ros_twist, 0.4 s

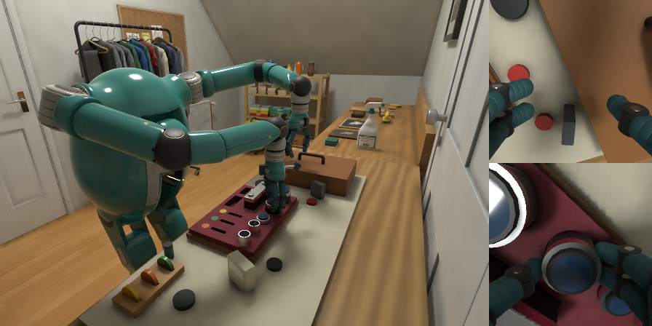R 475 79 73, 0 -2 -100, 71 -71 1, 40, tips 0 -29 145, 12 28 147, -12 28 147. L 458 331 164, 0 0 -100, 42 91 0, 62, tips 0 40 145, 12 -39 147, -12 -39 147. Base. Camera 775 -608 508, -47 80 -37, 87 50 -2

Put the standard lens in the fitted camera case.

right_twist: {linear: {x: 0.001, y: 0.000, z: -0.022}, angular: {x: 0.00, y: 0.00, z: 0.00}}
right_gripper: {position: 0.037}
right_thumb: {thumb_x: 0.000, thumb_y: -0.045, thumb_z: 0.014}
right_index: {index_x: 0.000, index_y: 0.037, index_z: 0.010}
right_middle: {middle_x: 0.000, middle_y: 0.034, middle_z: 0.010}
left_twist: {linear: {x: 0.000, y: 0.000, z: 0.000}, angular: {x: 0.00, y: 0.00, z: 0.00}}
left_gripper: {position: 0.063}
left_thumb: {thumb_x: 0.000, thumb_y: 0.000, thumb_z: 0.000}
left_index: {index_x: 0.000, index_y: 0.000, index_z: 0.000}
left_middle: {middle_x: 0.000, middle_y: 0.000, middle_z: 0.000}
cmd_vel: {linear: {x: 0.000, y: 0.000}, angular: {z: 0.000}}
